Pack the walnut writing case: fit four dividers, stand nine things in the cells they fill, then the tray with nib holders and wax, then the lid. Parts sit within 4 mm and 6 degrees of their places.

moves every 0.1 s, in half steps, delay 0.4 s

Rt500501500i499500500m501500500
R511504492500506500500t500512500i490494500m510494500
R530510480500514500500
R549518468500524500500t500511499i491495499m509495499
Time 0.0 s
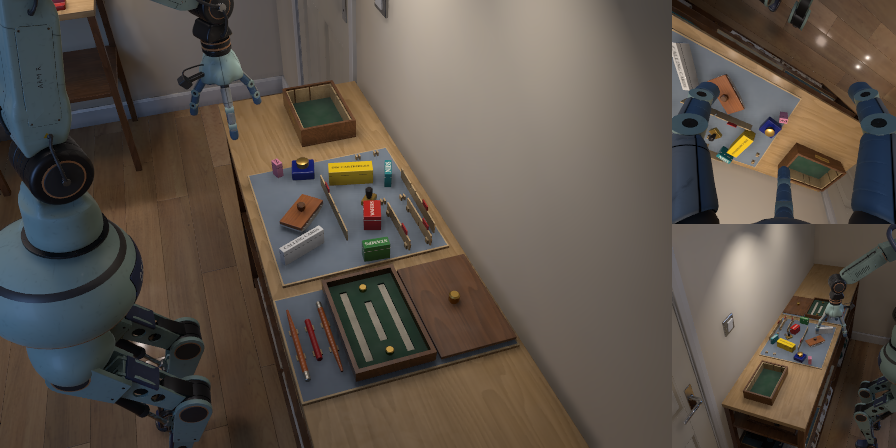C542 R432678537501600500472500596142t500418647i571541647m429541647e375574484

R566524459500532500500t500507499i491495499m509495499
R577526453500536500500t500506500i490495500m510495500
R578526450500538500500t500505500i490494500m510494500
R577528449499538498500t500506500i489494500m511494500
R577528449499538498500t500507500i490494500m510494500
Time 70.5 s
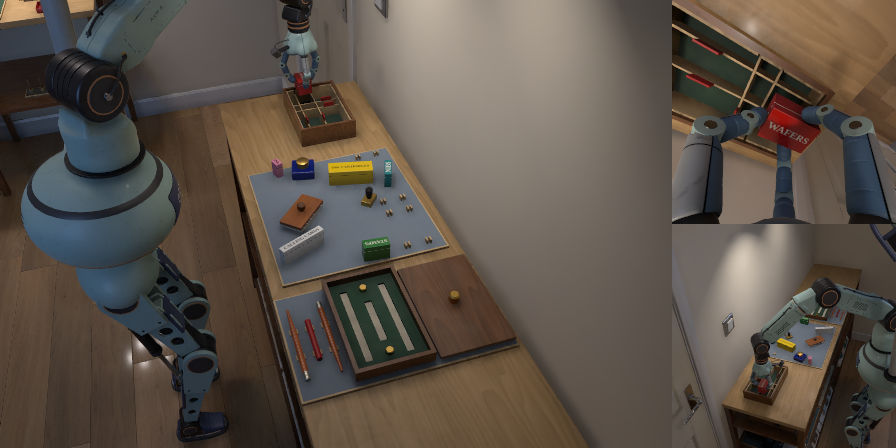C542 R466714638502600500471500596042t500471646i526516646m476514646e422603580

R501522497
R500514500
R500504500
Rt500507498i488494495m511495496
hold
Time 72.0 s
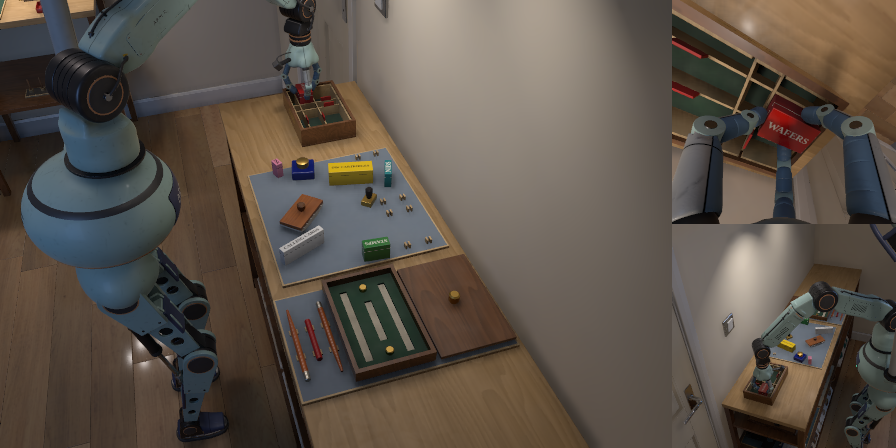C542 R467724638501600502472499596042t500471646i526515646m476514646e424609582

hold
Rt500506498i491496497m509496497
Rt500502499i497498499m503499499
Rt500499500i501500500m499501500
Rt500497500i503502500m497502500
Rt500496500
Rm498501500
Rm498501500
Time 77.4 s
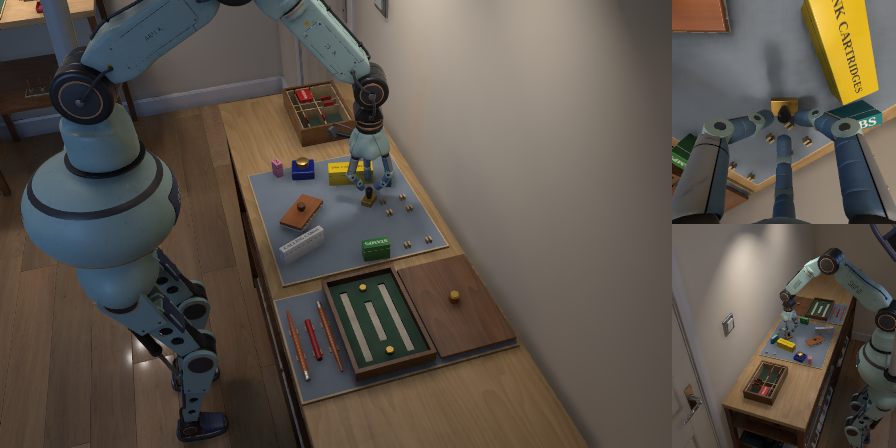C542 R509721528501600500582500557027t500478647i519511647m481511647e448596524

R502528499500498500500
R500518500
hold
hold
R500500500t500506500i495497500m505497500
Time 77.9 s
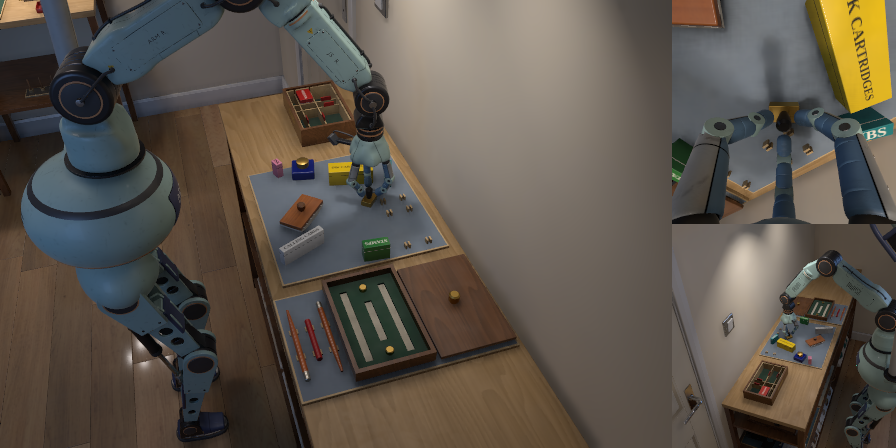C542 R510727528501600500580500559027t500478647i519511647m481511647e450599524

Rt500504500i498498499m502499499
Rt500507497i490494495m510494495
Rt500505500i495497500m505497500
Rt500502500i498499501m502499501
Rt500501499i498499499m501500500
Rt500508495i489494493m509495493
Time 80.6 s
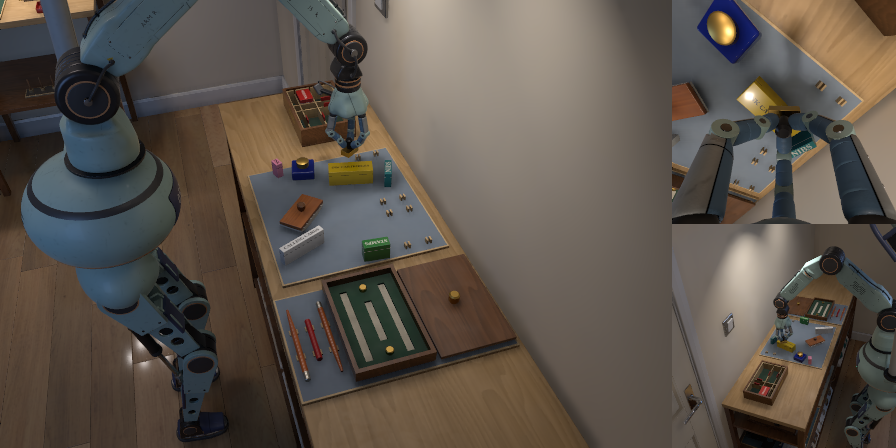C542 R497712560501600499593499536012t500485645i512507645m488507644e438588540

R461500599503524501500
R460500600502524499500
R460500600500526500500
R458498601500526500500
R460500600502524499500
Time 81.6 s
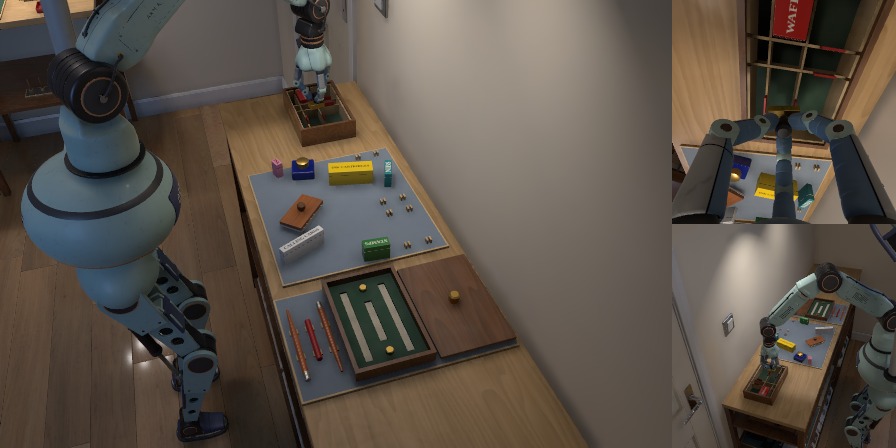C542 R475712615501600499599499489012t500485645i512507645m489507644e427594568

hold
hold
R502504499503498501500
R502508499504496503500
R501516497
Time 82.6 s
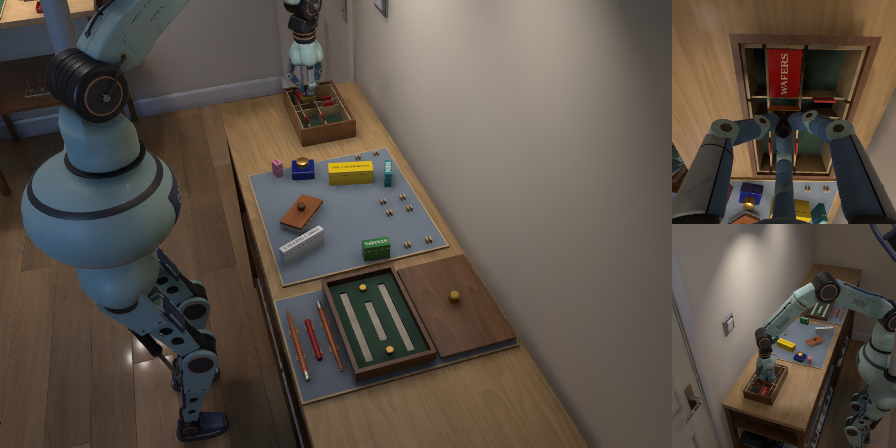C542 R470718628499600502598501479012t500485645i512507645m489507644e426601575

hold
hold
R500508500501500502500
R500516500503500501500
R500520500503500501500
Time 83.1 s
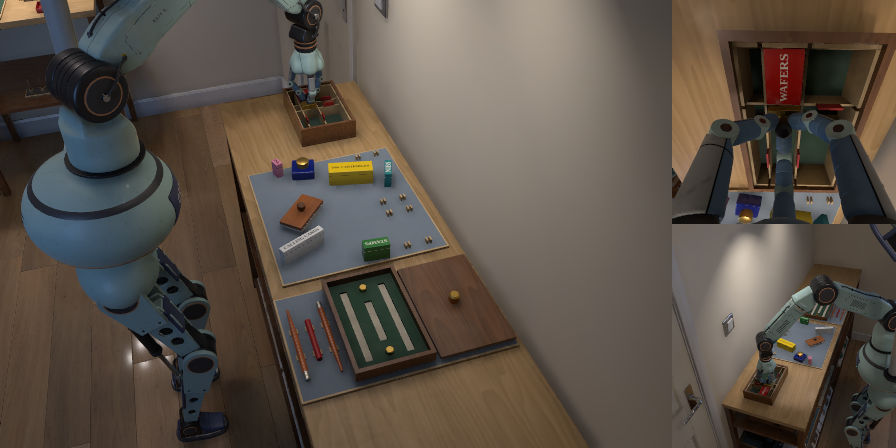C542 R470722628499600503598501479012t500485645i512507645m489507644e427603576

R500518500503500501500
hold
hold
hold
R500500500t500507497i491494495m508495496
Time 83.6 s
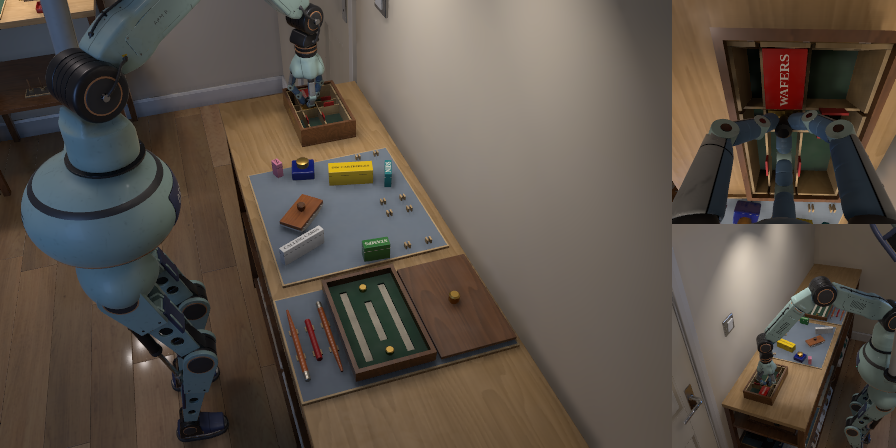C542 R470726628498600504598502479012t500485645i512507645m489507644e427605576

Rt500501500i499500500m501500500
Rt500498500i502501500m498501500
Rt500497500i503501500m498502500
Rt500498499
hold
Rm499500500
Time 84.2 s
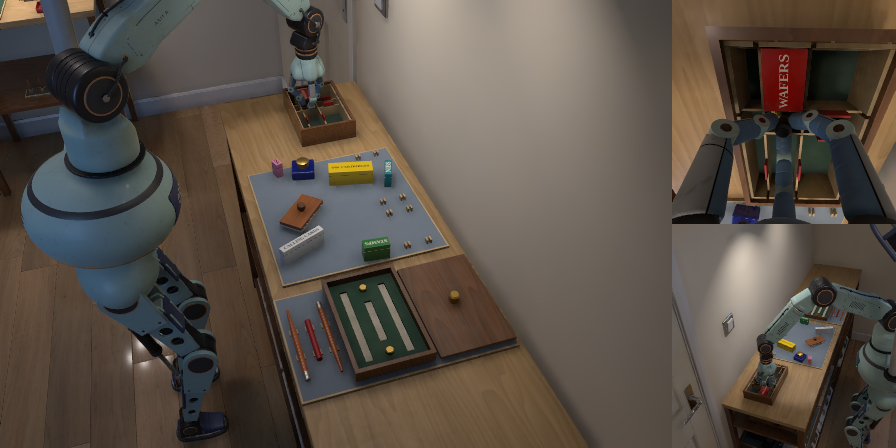C542 R470727628498600505598503479014t500484646i513508645m488507645e428606576

Rt500498501i502502501m497501501
Rt500497501m496501501
Ri502502501m496502501
Rt500498501i502501501
Rm497502501
Rm498501501
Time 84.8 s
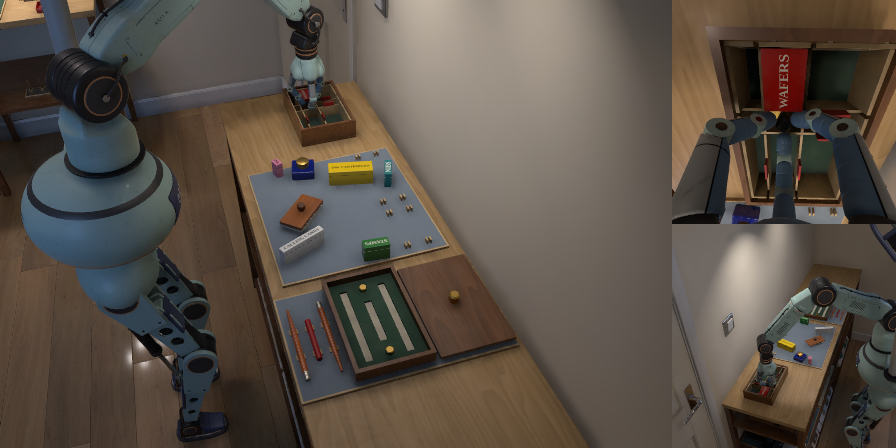C542 R470727628498600505598503479021t500481645i516509646m485509645e428606576

R500496500t500497500i503502500m497502501
R500490500
R500478500
R500468500
R500470500
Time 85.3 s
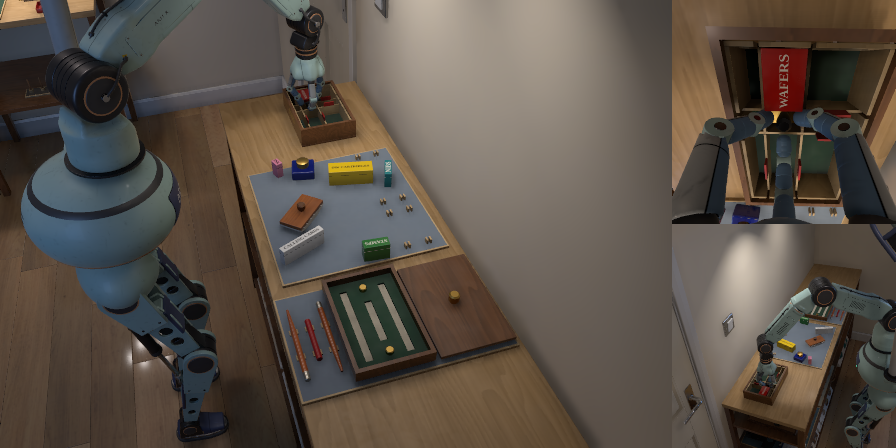C542 R470727628498600505598503479027t500478647i518510647m481511646e428606576

hold
hold
hold
hold
R501488479t500502499i497498499m503498499
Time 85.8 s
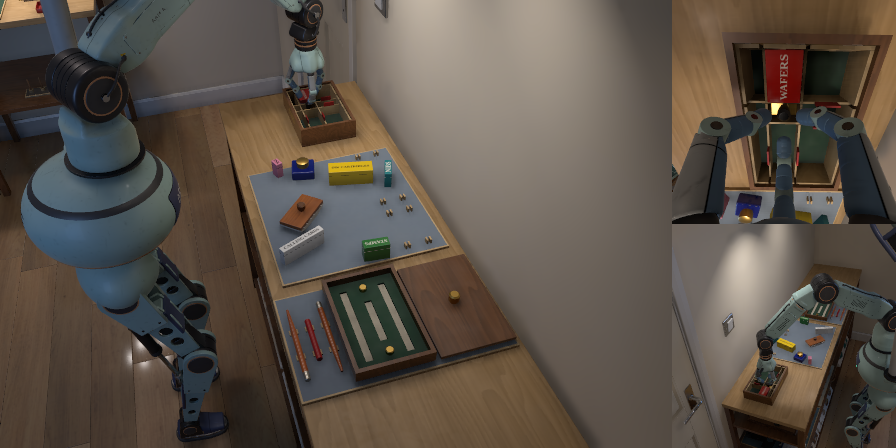C542 R470720628499600505598502479033t500476647i521512647m479512647e427602575

R499480455t500508497i490494496m510494496
R501484428t500503499i495497498m505497498
R501494407497498499500t500508497i490494495m510494495
R500498396t500497502i505503502m495503502
R499500394m494503503
R500500396
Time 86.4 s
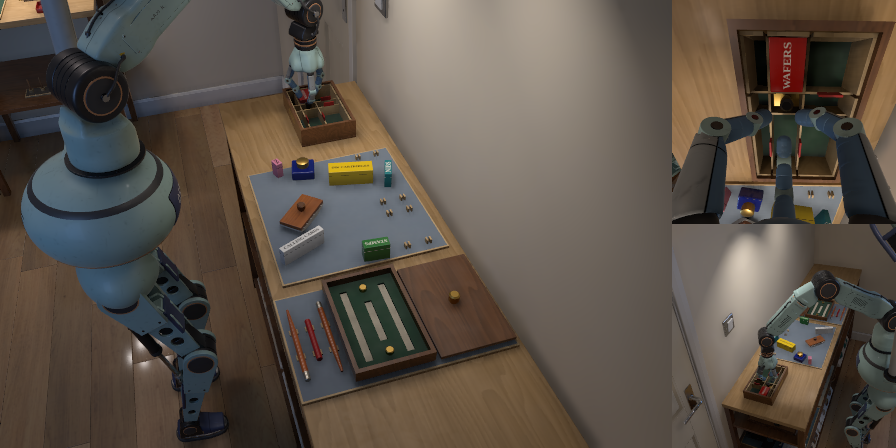C542 R470718621499600505598502479022t500480645i516509645m484509645e426596570

R499500394497500499500i503502502
R500500396
R500500396
R499500394497498499500
R500500396
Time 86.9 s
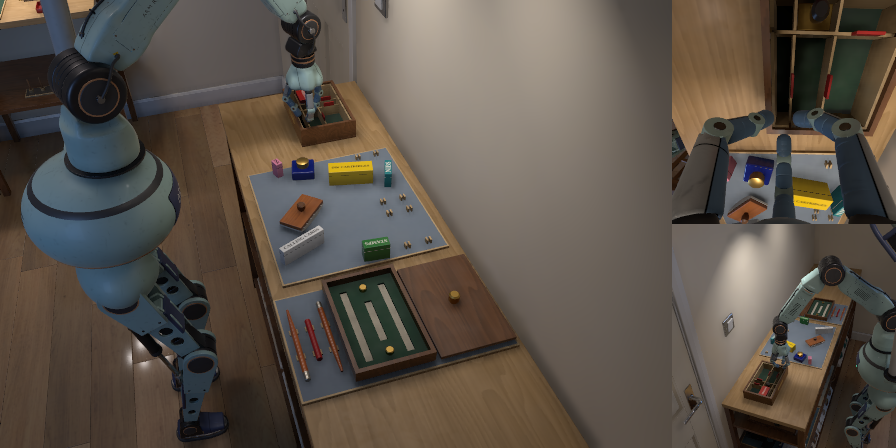C542 R470718596499600504598502480027t500478646i518510646m482510646e428587559

R501500398
R501500398
R499498394496500500500
R498500397
R500500396497498499500
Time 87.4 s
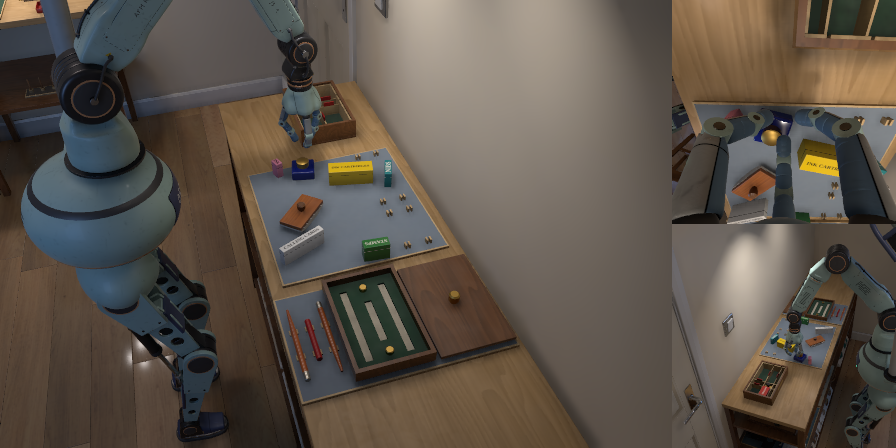C542 R470717564500600503598501481029t500478647i519511647m481511647e430580541

R501500398
R501502398497500499500
R500506405
R498516427
R500526453
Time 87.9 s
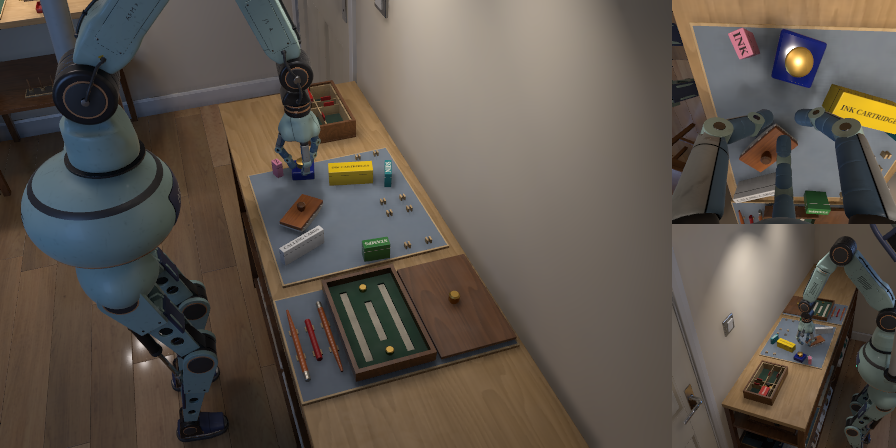C542 R470717538500600501598500481029t500478647i519511647m481511647e431577529

R502520478
hold
hold
hold
R500512500
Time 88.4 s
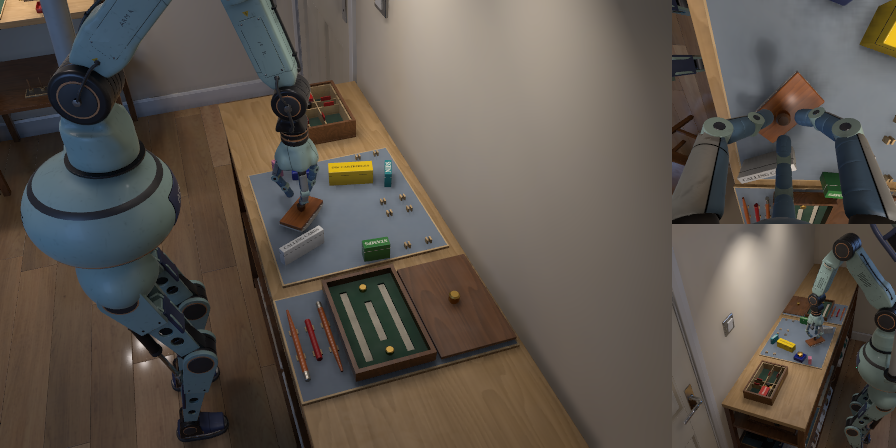C542 R470721516501600501598500481029t500478647i519511647m481511647e434578517

R500524500498500501500
R500528500
R500526500
R500516500
hold
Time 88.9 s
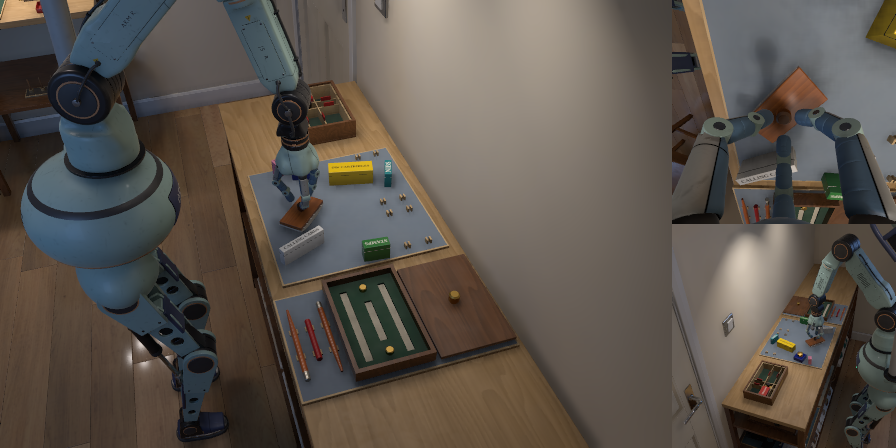C542 R470723515501600500598499481029t500478647i519511647m481511647e435580517

hold
hold
Rt500511500i490494500m510495500
Rt500504499i494497498m505497498
Rt500504500i496498500m504498500
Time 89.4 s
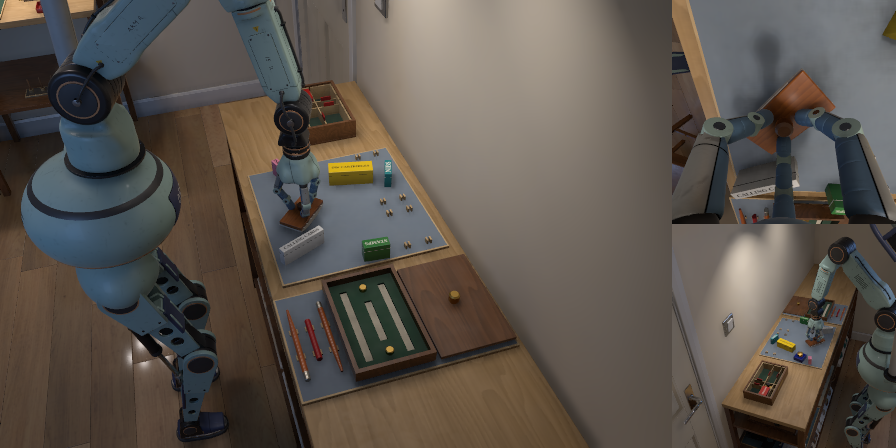C542 R470728515500600499598500481029t500478647i519511647m481511647e439584517

Rt500502499i497498499m502499499
Rt500510497i489494495m510495496
Rt500515493i481489489m518490490
Rt500518490i478487485m521488486
Rt500517491
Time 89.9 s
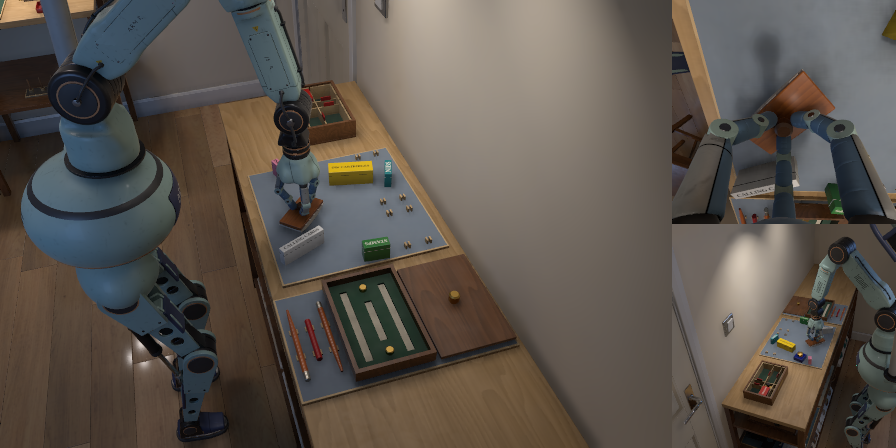C542 R470728515500600499598500481018t500483647i515509647m485508647e439584517

Rm520488487
Ri479486486
hold
hold
R500480500
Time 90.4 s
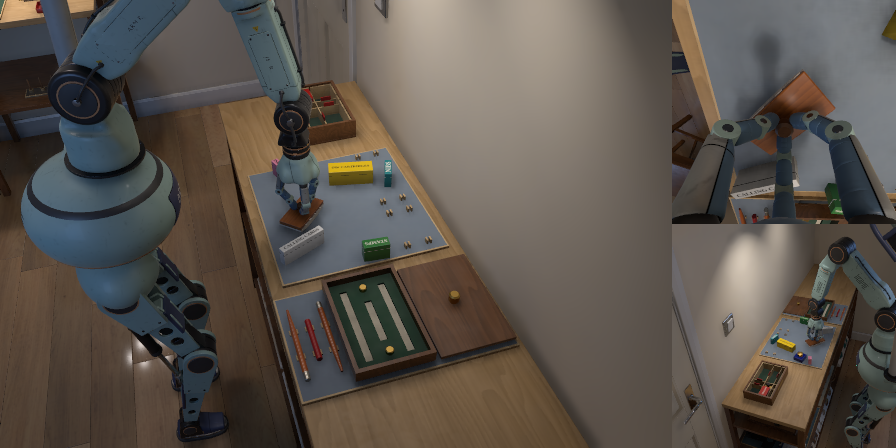C542 R470728515500600499598500481014t500485646i513508646m487508646e439584517

R500460500
R498450501
R499448503
R504452516500496500500
R507460535500492500500
R512476562501486502500
R516490587501482502500
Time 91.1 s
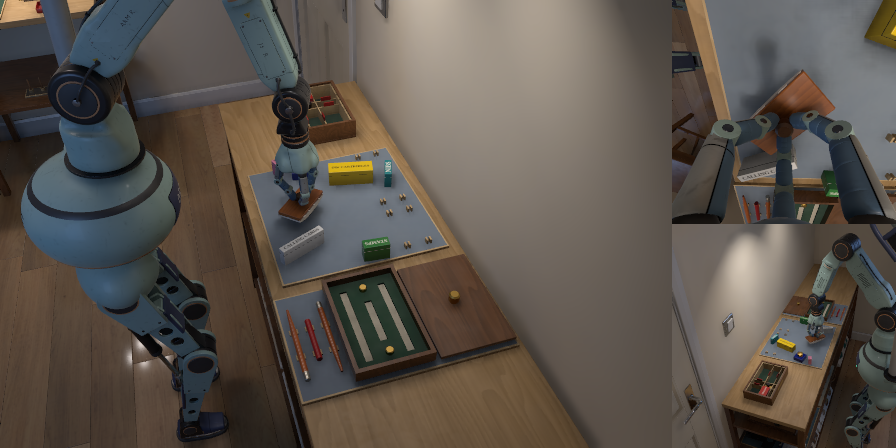C542 R470719515501600499598499481014t500485646i513508646m487508646e434578517

R520498600500480500500
R520500603500478500500
R519500601500478500500
R518500599500478500500
R519500601502478499500
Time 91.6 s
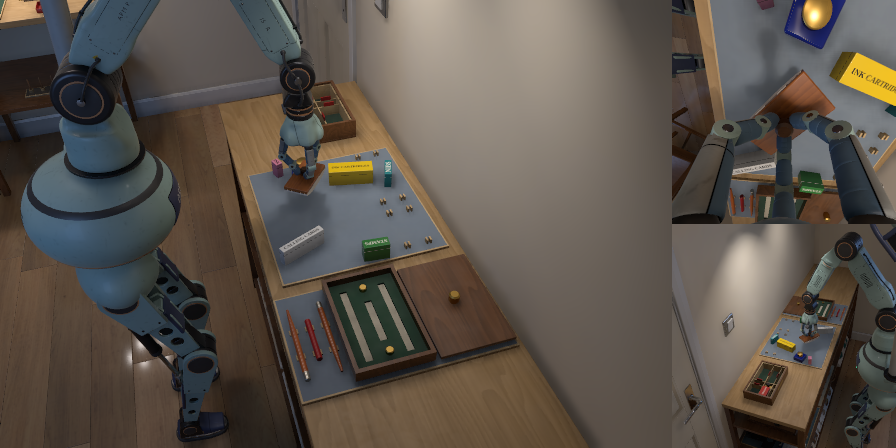C542 R474712534500600499600500495014t500485646i513508646m487508646e428575527

R520500603503478501500
R520498603503478501500
R520498600502478499500
R519500601502478499500i480485486m519488488
R519500601502478499500
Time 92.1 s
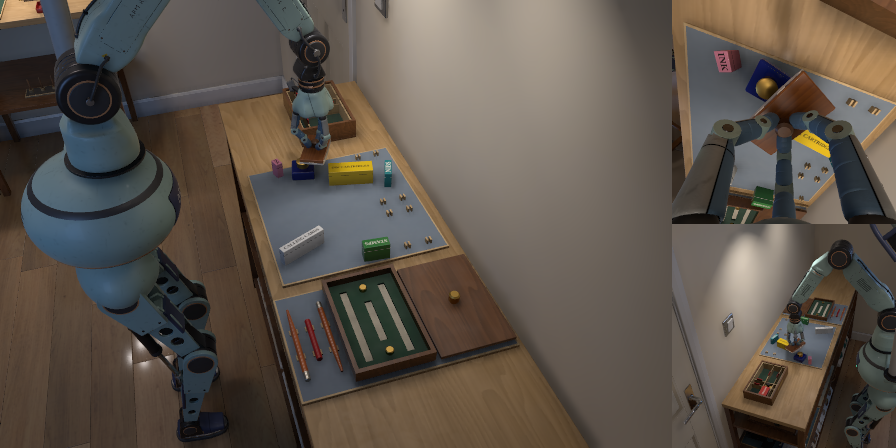C542 R479712562500600499599500516014t500485646i513508646m487508646e430580541

R519500601502478499500
R519500601502478499500
R519502598500478500500
R519504596500478500500
R516510578502482499500
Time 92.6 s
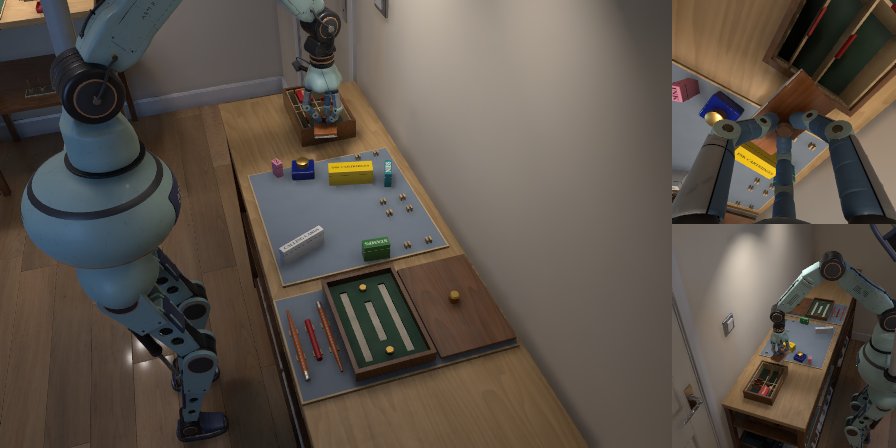C542 R483712587500600499594500534014t500485646i513508646m487507646e431587552

R511516555502488499500
R506512529
R503504510502498499500
R500498500
hold
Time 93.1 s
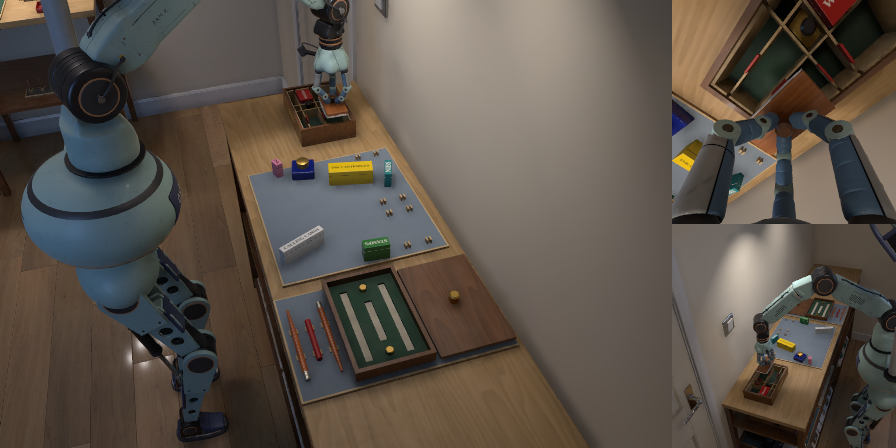C542 R488714613500600499585500552014t500485646i513508646m487507646e433601567

hold
hold
R500506500501500502500
R499512498504500503500
R499520498
R500520500
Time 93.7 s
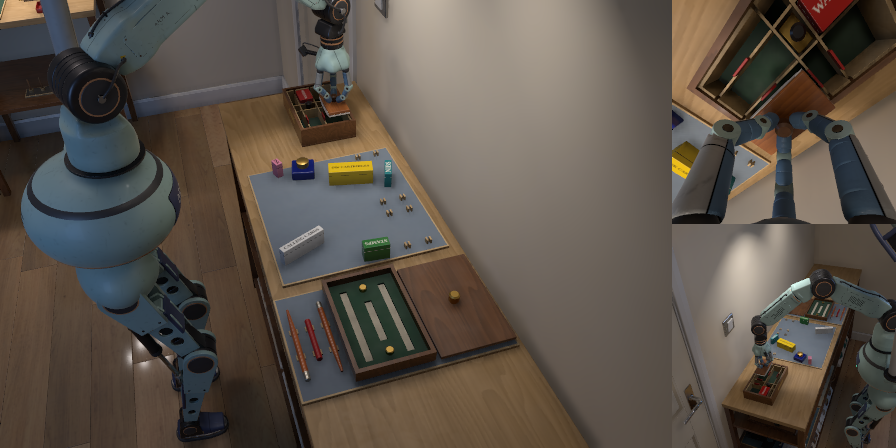C542 R488714614501600499585500553014t500485646i513508646m487507646e433602567

R500514500
hold
hold
hold
R500506500
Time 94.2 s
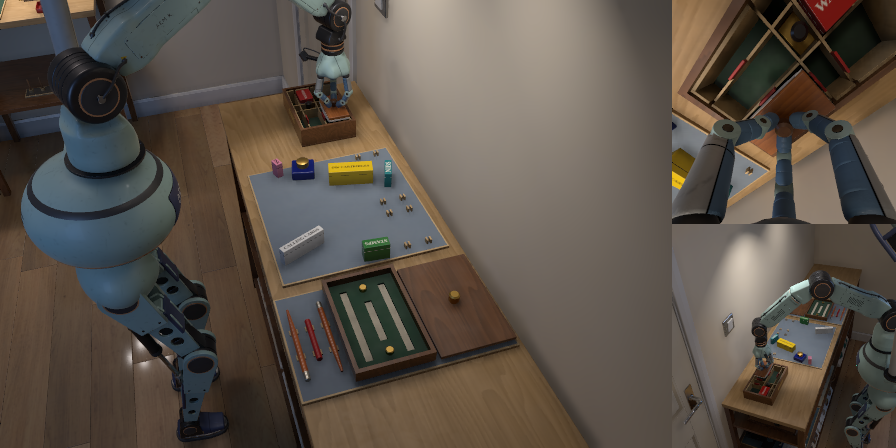C542 R488719614499600501585500553014t500485646i513508646m487507646e435604568

R500516500
R500524500
R500528500
R500530500
R500530500
hold
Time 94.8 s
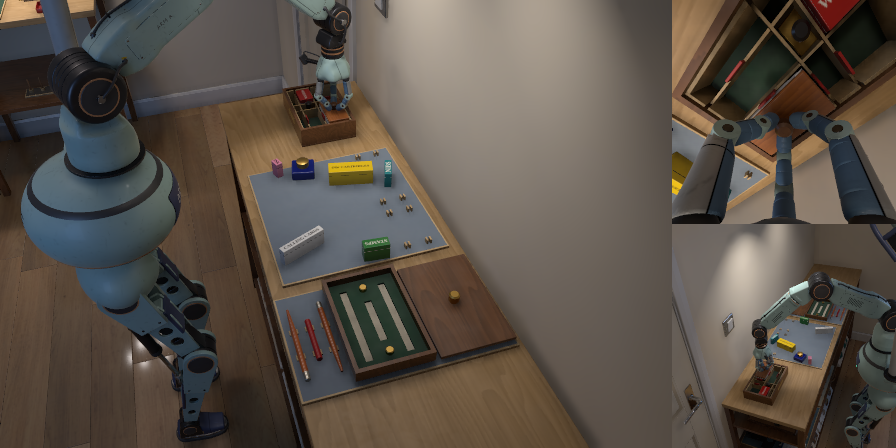C542 R488722614499600501585500553014t500485646i513508646m487507646e436606568

R500506500
R500500500
hold
Rt500513493i485488490m514491492
Rt500505498i495496497m505497498
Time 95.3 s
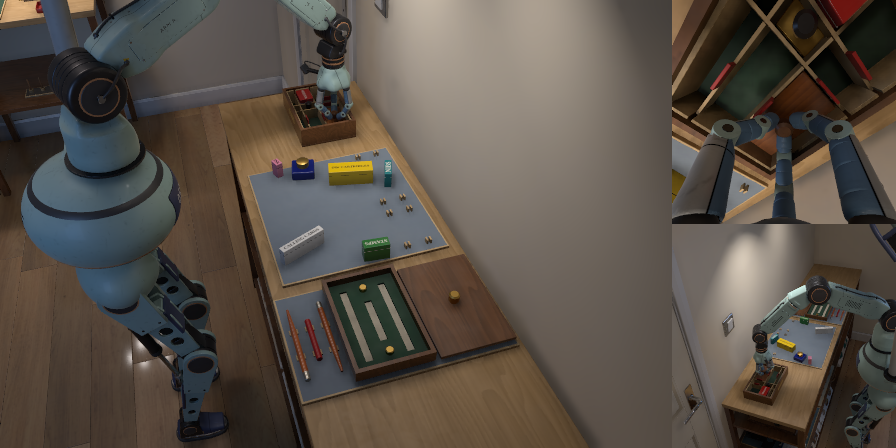C542 R488728614499600501585500553014t500485646i513508646m487507646e437610569

Rt500499500i501501500m499500500
Rt500497500i503502500m497502500
hold
hold
hold
hold
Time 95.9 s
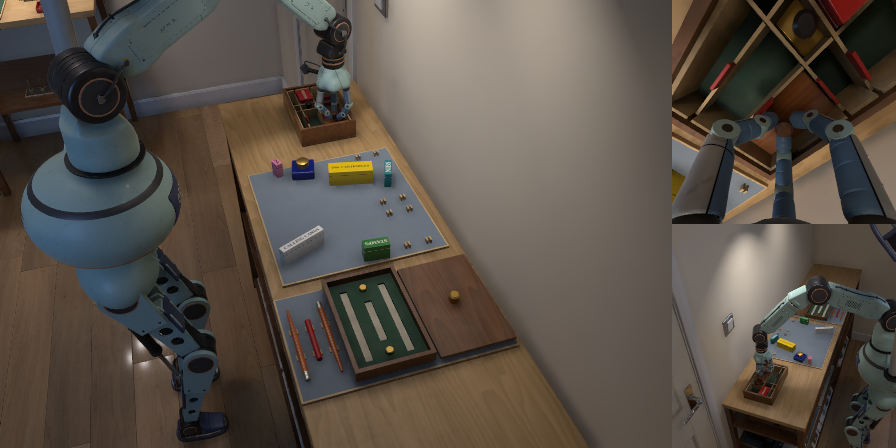C542 R488728614500600501585500553016t500484647i514508647m487508646e437610569

Rt500498500i502501500m497503500
Rm496503500
hold
Rt500498500m496503501
Rm496503502
Rm496504502
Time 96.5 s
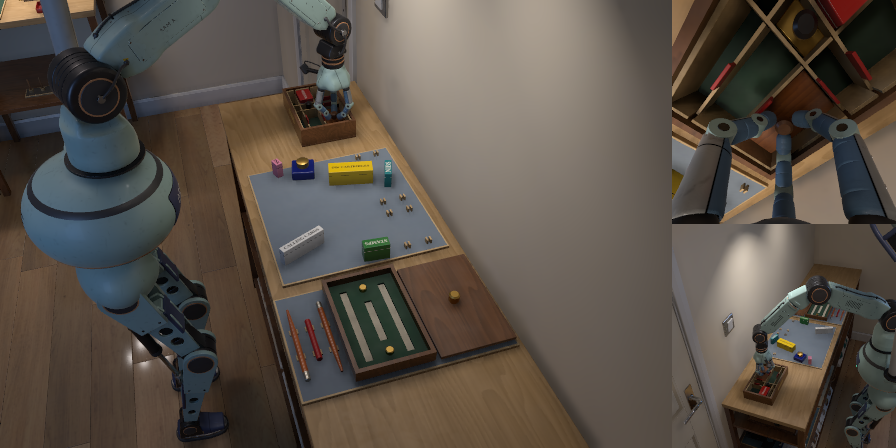C542 R488728614500600501585500553021t500481646i517510646m485508645e437610569

Rt500498501
hold
Rt500497501m496504502
Rt500494501i502501500m493506502
R500494500t500493501m492507502
R500484500t500492501i502501500m491507502
R500470500t500492502m493507502
R500462500
R500472500t500500501m502498499
Rt500503499m504496499
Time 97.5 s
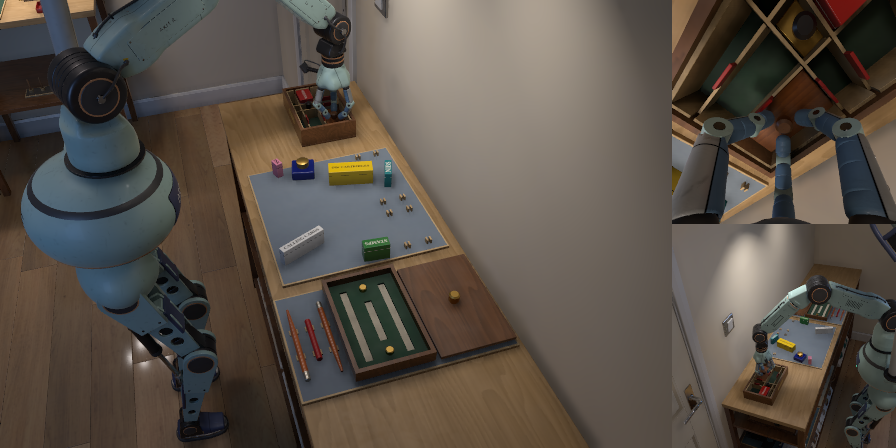C542 R488726614500600501585500553032t500477646i520511647m478513647e436609569

Rt500504499
Rm503498500
R501498497t500495500i506504500m496502500
R504488478500494500500t500490500i509505500m492505500
R508480455500488500500t500491500
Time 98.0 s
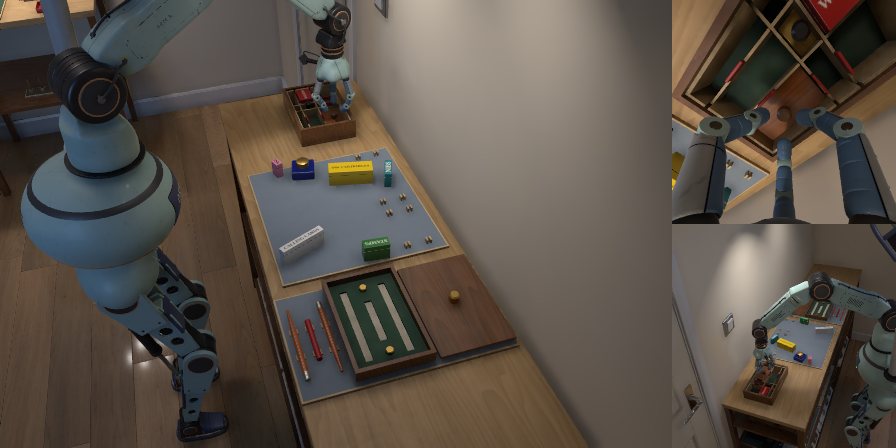C542 R488721614500600501585500553034t500475647i520512647m478513647e435605568

R513484426500480500500i505503500m495503500
R517492403500474500500
R519498393500472500500
R519500393500470500500
R520500391500470500500
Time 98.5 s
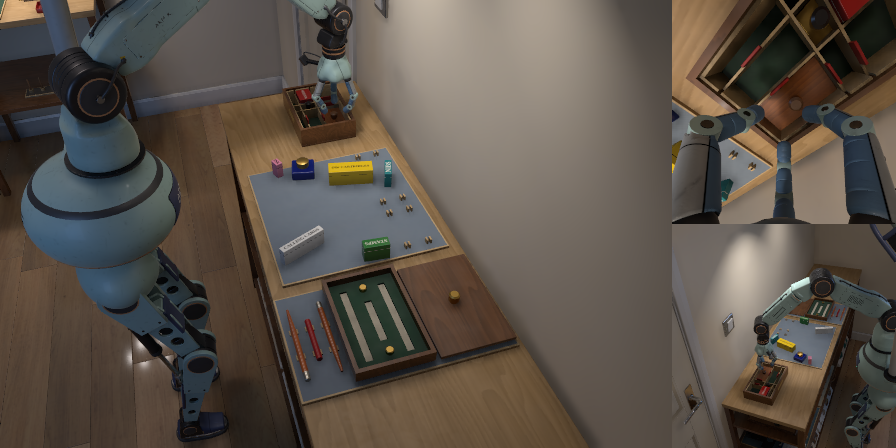C542 R490718604500600501580500560051t500466647i528516647m471517647e436600563

R520500391497470499500
R520500391497470499500
R518500391500470500500
R519500393500472500500
R521500392497472499500
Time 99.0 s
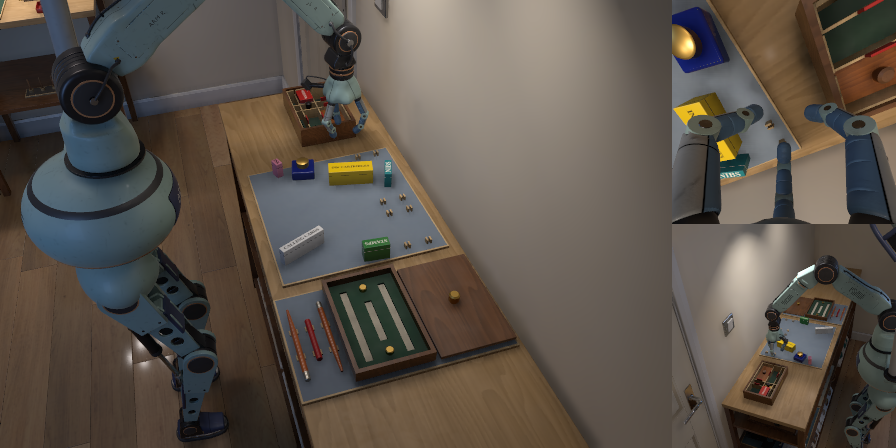C542 R495717574500600501560499580052t500466647i529517647m470517647e439593548

R521500392497470499500
R519500393499470498500
R520500391499470498500
R521500392498472501500
R520500395498472501500
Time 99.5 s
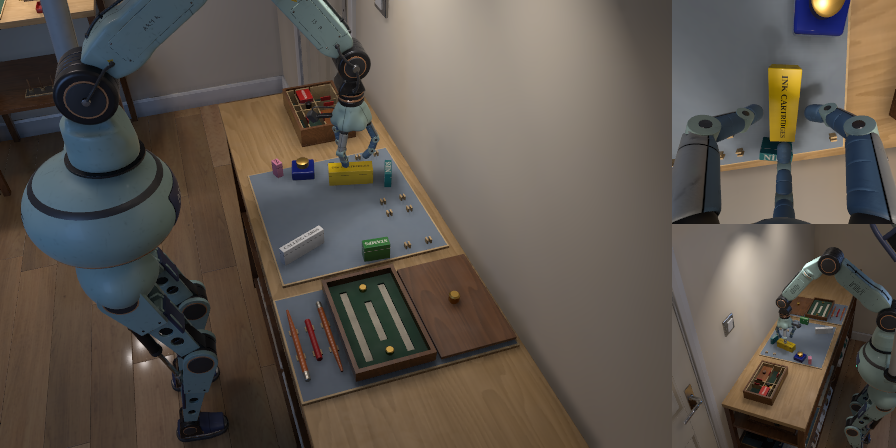C542 R501717544500600501536499593053t500466647i529517647m470517647e443591532

R520500391499470498500
R518500391499470498500
R520500391497470499500
R520502395497472499500
R519504398500472500500
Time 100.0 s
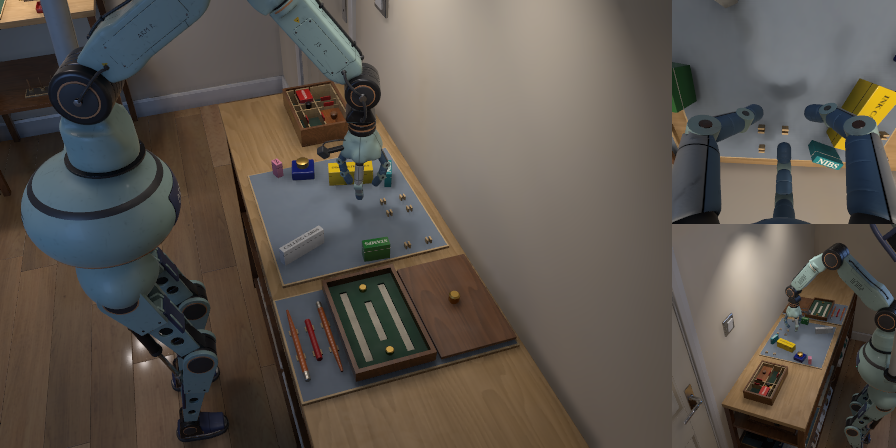C542 R506717514500600500508499600053t500466647i529517647m470517647e445592516

R515514420500478500500
R509522448497486499500
R505516475497492499500
hold
hold
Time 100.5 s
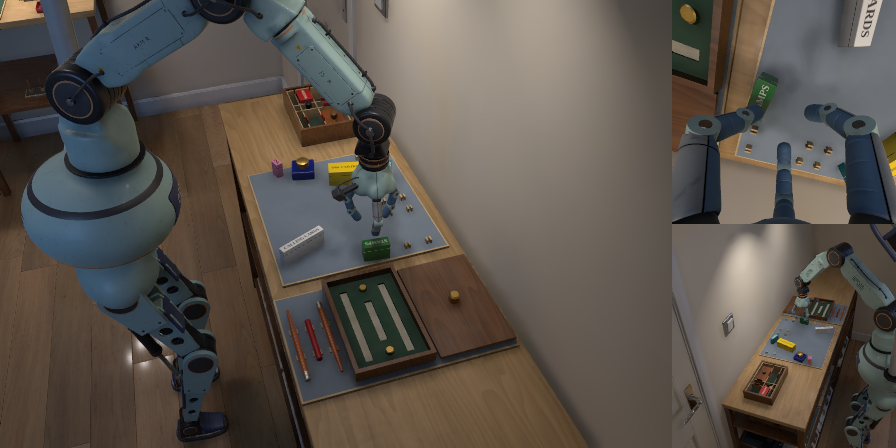C542 R510718489500600500484500599053t500466647i529517647m470517647e447596504

hold
R498514501
R499526503
R501532502
R502528499
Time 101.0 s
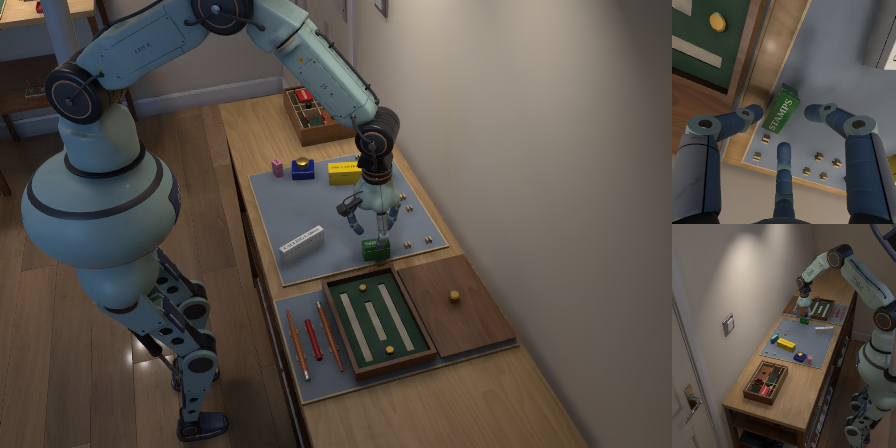C542 R511721484501600499479501598053t500466647i529517647m470517647e449599500

R500518500
hold
hold
hold
Rt500505500i496497500m505497500
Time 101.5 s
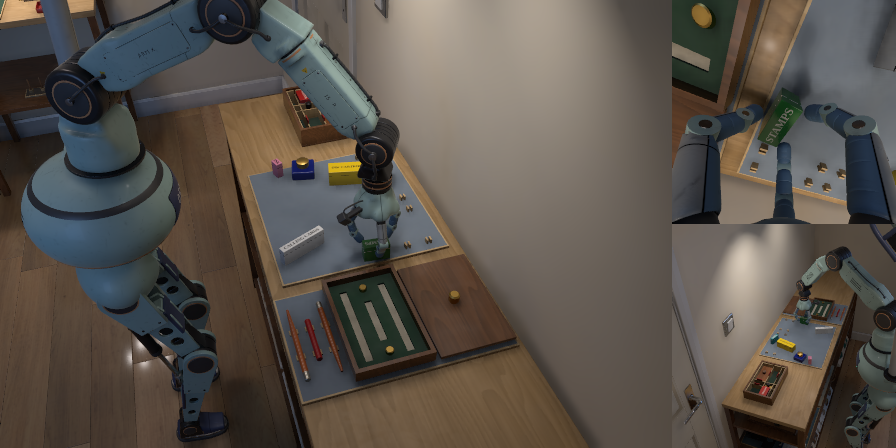C542 R511727484500600499479501598053t500466647i529517647m470517647e451603500

hold
Rt500505500i496497500
Rt500505500i495498500m505497500
Rt500505500i495498500m504497500
Rt500502499i497498499m504498499
Rt500506498i493496497m508495497
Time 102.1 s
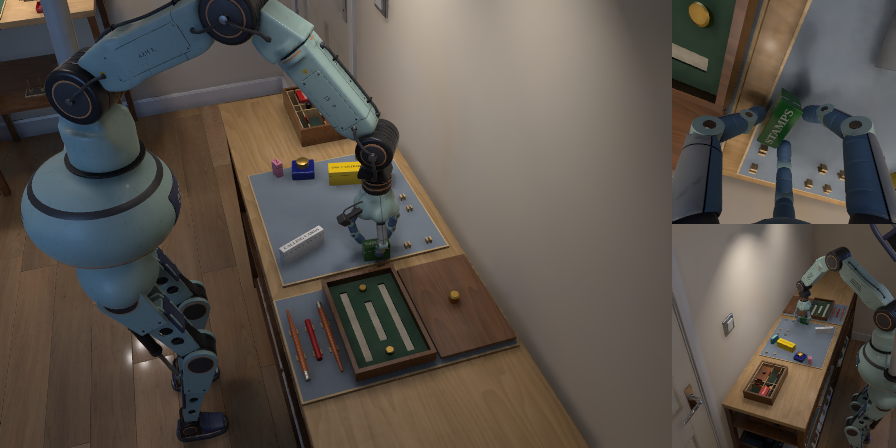C542 R511727484501600499479501598043t500471647i526515647m475515647e451603500

Rt500509496i489493495m512493494
Rt500510496
Rt500511496m507494497
Rt500510497i494494497m506494497
Rm504494498
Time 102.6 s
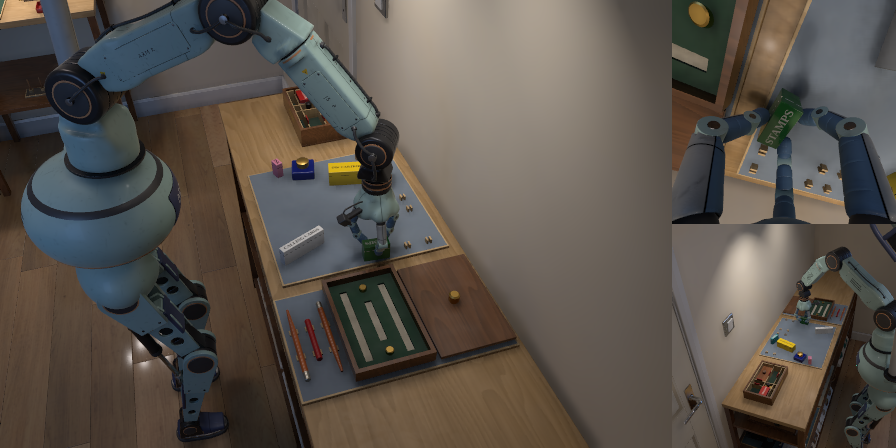C542 R511727484501600499479501598033t500474646i520513645m480512646e451603500

hold
R500488500
R500468500t500509497i497495499m503495498
R500452500t500508497i498496499m502495499
R498446501i499496499
